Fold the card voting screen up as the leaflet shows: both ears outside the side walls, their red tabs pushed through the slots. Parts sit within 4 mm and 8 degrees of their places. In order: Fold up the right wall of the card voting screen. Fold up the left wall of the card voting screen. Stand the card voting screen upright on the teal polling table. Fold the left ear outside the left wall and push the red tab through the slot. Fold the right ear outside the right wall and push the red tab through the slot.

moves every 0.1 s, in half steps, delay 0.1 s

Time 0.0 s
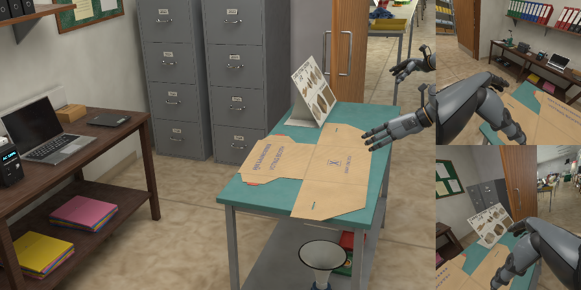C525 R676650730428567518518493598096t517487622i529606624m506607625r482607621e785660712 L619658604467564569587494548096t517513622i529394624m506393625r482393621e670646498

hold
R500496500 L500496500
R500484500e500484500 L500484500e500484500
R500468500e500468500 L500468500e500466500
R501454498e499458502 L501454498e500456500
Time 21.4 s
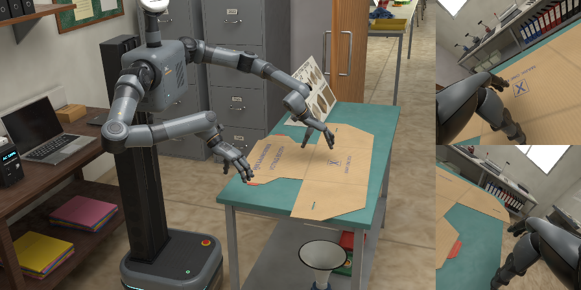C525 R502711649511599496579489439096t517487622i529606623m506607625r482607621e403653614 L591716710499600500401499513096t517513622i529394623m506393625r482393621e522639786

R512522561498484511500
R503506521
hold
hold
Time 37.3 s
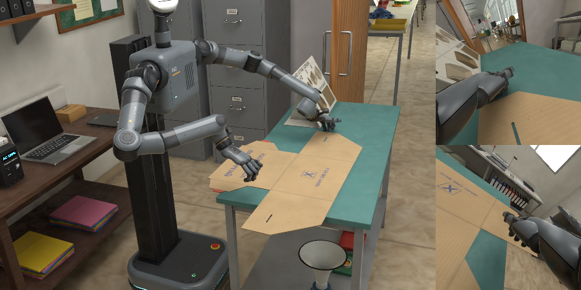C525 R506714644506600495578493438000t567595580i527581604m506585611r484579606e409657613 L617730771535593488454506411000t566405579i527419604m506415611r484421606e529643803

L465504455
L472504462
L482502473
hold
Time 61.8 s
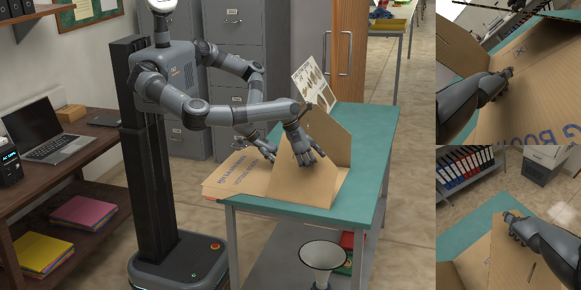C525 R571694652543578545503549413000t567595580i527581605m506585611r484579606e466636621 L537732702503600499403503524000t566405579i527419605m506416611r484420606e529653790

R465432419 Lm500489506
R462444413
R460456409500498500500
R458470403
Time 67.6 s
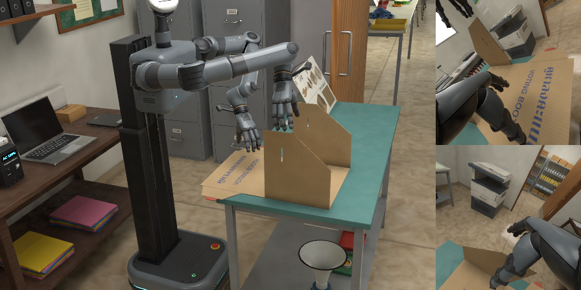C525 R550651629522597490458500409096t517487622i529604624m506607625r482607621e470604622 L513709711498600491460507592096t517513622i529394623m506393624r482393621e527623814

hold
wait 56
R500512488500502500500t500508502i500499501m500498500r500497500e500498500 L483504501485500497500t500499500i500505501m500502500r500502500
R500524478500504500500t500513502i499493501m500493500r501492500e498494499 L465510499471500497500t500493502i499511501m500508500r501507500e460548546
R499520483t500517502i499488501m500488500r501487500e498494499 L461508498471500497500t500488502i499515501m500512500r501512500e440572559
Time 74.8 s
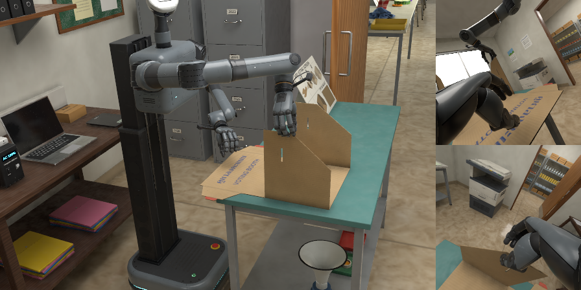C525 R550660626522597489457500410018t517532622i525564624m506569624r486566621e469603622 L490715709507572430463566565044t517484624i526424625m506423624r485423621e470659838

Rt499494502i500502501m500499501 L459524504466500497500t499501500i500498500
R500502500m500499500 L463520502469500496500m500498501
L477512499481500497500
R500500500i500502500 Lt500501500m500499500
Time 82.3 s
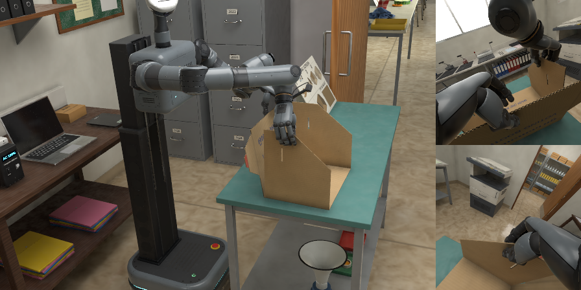C525 R550670626523597489457500410000t516541623i524554624m506554624r487553621e471607623 L542666680495593463412513545028t517485624i525441625m506441625r486442621e518669787

Li499505500m500505500r500505500
Lt500494500m500503500r500504500
Lt500485498i500504498m500501499
Lt502473494i499510495m500504497
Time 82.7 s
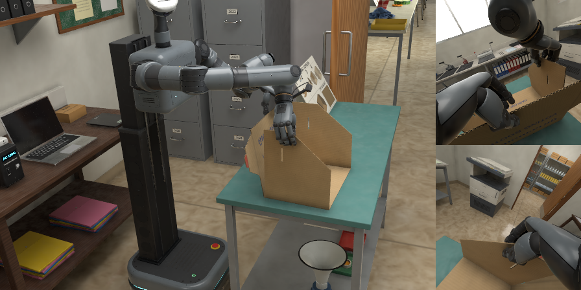C525 R551670626523597489457500410000t516541623i524554624m506554624r487553621e471607623 L542666680495593463412513545022t517485624i524446625m506447625r487448621e518669787

Lt503464488i499515491m500507495
Lt503469488i499514493m500507496
Lt503474489i499516493m500508497r500502500
Li499518492m500509497r500503500
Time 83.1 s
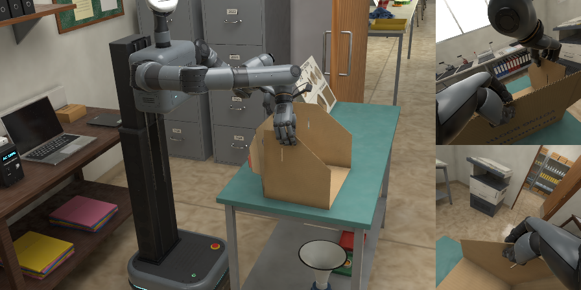C525 R551670626523597489457500410000t516541623i524554624m506554624r487553621e471607623 L542666680495593463412513545000t517465620i524452622m506451622r487449621e518669787

Lt503474489i498520491m500510496
Lt504471487i498520490m500510496
Lt504470487m500510496
L508504496
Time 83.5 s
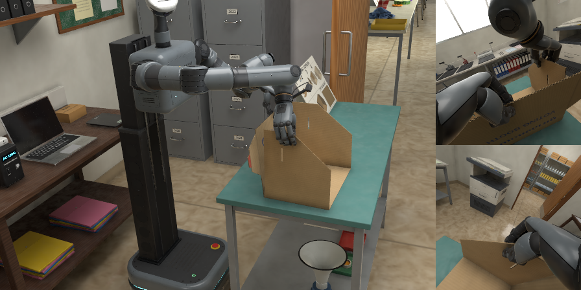C525 R551670626523597489457500410000t516541623i524554624m506554624r487553621e471607623 L542665680495593463412513545000t517467621i523454623m506453623r487452622e518669787

L513506492
L517510489
L519514489
L519516489
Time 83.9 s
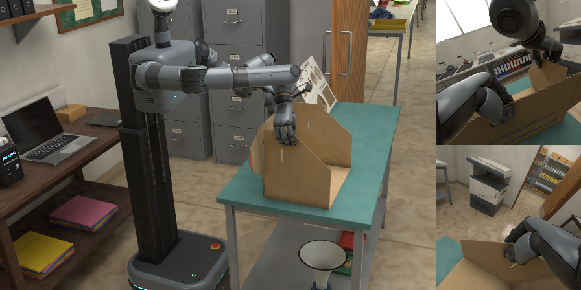C525 R551670626523597489457500410000t516541623i524554624m506554624r487553621e471607623 L544665679495593463412514545000t517467622i523454623m506454623r487452621e519668786

L520520487
L520522487
L520526487
L517526489
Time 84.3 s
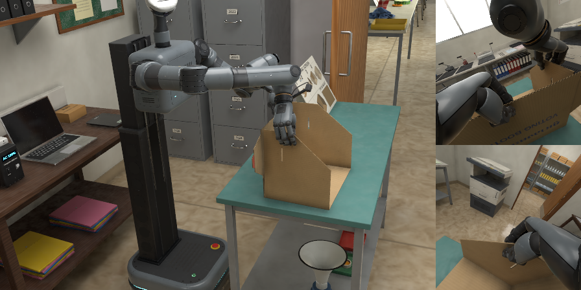C525 R550670626523597489457500410000t516541623i524554624m506554624r487553621e471608623 L547665678495593463412514545000t517467622i523454623m506454623r487452621e520668785

hold
hold
R501516498t504527487i499486493m500493496r500496498
R501512498t501510497i500495498m500497499r500499500
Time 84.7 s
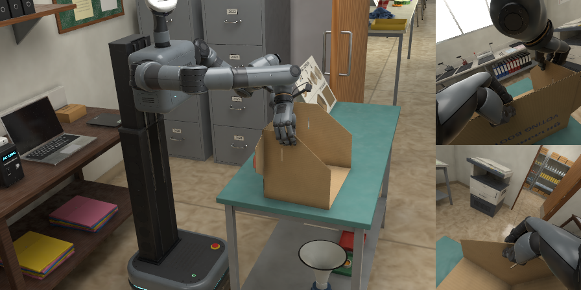C525 R550670626523597489457500410000t517541623i524554624m506554624r487553621e471608623 L548665677495593462412514545000t517467622i523454623m506454623r487452621e520667785

R501508498t500499500i500501500m500501500r500501500
R501498498t500499500i500501500m500501500r500501500
R502468497t500498500i500502500m500502500r500502500 L509526494503498499500
R501436496502502501500i500502500m500502500r500502500
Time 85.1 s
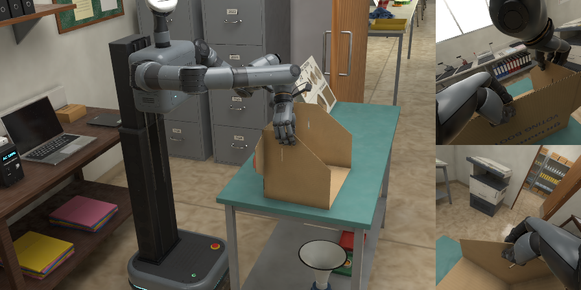C525 R550667626522597489457500410002t517538624i524557624m506556624r487555621e470606622 L548665677495593463412514545000t517467622i523454623m506454623r487452621e520667785

R492434494506510502500t500494499i500505500m500505500r499507500
R483450493509518504500t500488499i501510500m500510500r499511500e490464501
R474472488513526506500i501508500r499509500e488466500
R467486488516530505500t500494500e486474496
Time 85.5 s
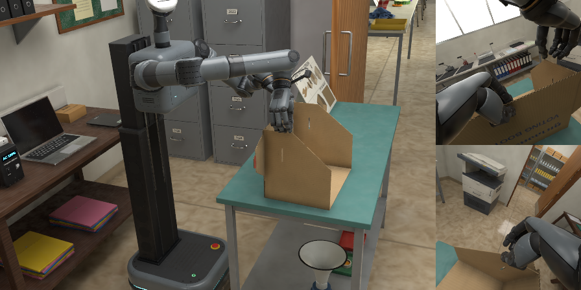C525 R545655626520598492446504416020t517528623i525565624m506565624r486565621e468599622 L549665677496593463412514545000t517467622i523454623m506454623r487452621e520667785

R466500487516532505500r500502500e484484492
R464506486516532505500e485490490
R464516486517532507500e482492488
R464522486518532505500e480492487
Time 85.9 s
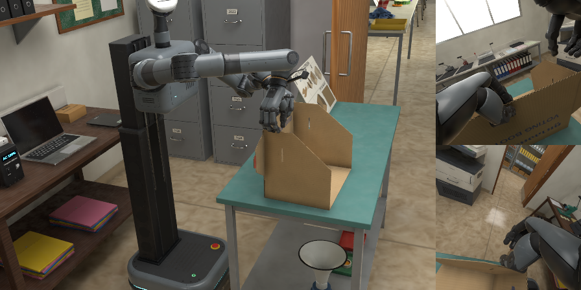C525 R536656624516599500428511432023t517527623i525566624m506567624r486567621e464596620 L549665677496593463412514545000t517467622i523454623m506454623r487452621e520667785

R465526484517532504500e477494485
R463528483516530505500e478500483
R461528484517530507500e473506480
R461526484517532507500e469512477
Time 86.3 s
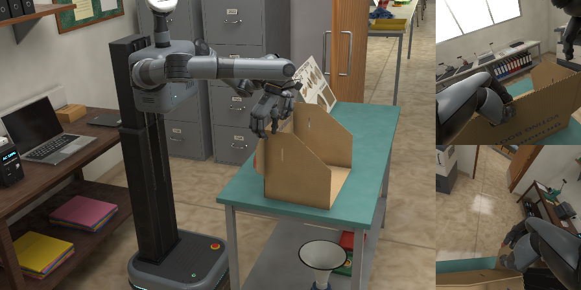C525 R527661622514599508414516452023t517527623i525566624m506567624r486567621e459596616 L549665677496593463412514545000t517467622i523454623m506454623r487452621e520667785

R461526484517532507500e468518476
R461524484518532505500
R461520484517532504500
R462518485516530505500
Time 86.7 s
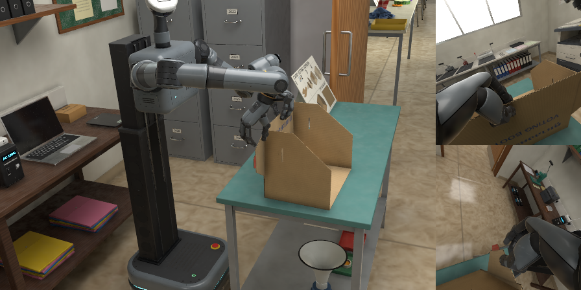C525 R517665619515598517404518477023t517527623i525566624m506567624r486567621e451599611 L549665677496593463412514545000t517467622i523454623m506454623r487452621e520667785

R478514490511518505500
hold
R505504496
hold
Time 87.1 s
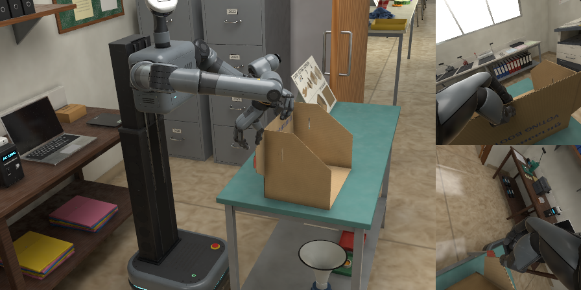C525 R514666618514597520403517486023t517527623i525566624m506567624r486567621e448600609 L549665677496593463412514545000t517467622i523454623m506454623r487452621e520667785

hold
hold
R508504496
R509506494
R509508494
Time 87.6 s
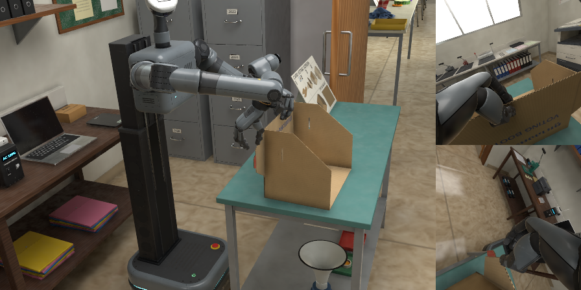C525 R514666618514597520403517485023t517527623i525566624m506567624r486567621e449601609 L549665677496593463412514545000t517467622i523454623m506454623r487452621e520667785

hold
hold
R506510499
R506546506500502500500
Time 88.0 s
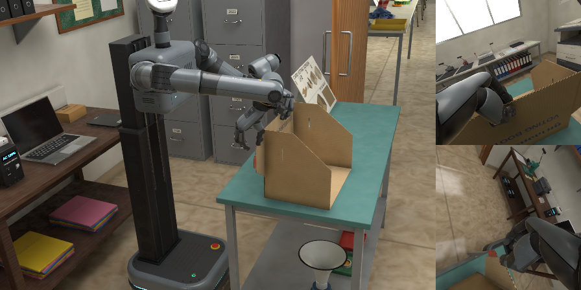C525 R514667618514597520403517485023t517527623i525566624m506567624r486567621e449601609 L549665677496593463412514545000t517467622i523454623m506454623r487452621e520667785

R506582513t500501500i500499500m500498500r500499500
R507582514500490500500t500505499i500498500m500499500
R508558510500478500500t500501500i500499500r500497500
R507532504500472500500t500499500i500496500m500496500r500496500
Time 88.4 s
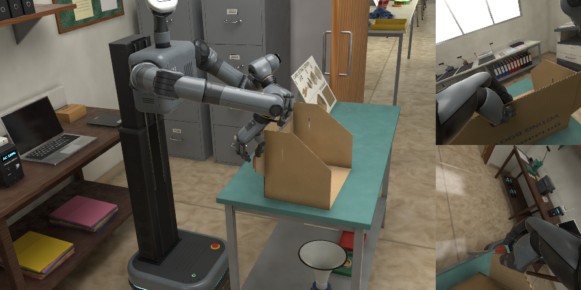C525 R515681621513597520403517481020t517529623i525565624m506565624r486566621e451606609 L549665677496593463412514545000t517467622i523454623m506454623r487452621e520667785

R503516499500468500500t500506499i500497499m500498500r500495500
R505506496500464500500t502518494i499491497m500496498
R506504494500464500500t502527490i499488495m500495497
R507504493499466502500t502528489i499486495m500494497
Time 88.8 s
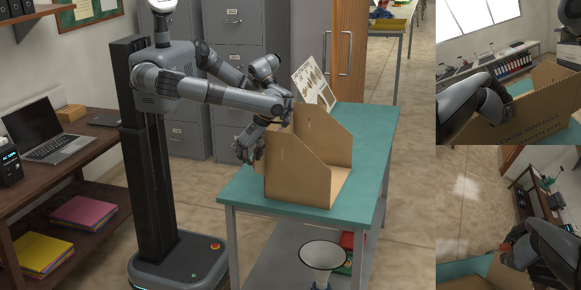C525 R515683621508597523412518455007t519537621i525561623m506561622r486561621e453606610 L549665677496593463412514545000t517467622i523454623m506454623r487452621e520667785

R507502493500464500500t502523489i499486495
R509500494500466500500t502520490i499487495m500497499
R509500494500470500500t502522489i499484494m500495499r500499500
R510502499500480500500r500497500
